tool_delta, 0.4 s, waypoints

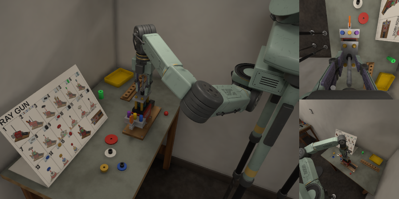R 4 588 845, 1 100 -1, -93 1 38, 32. Base. Camera 1571, 4 61 79, 100 -6 0

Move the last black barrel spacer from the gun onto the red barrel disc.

R500500510500500500492 B500500500
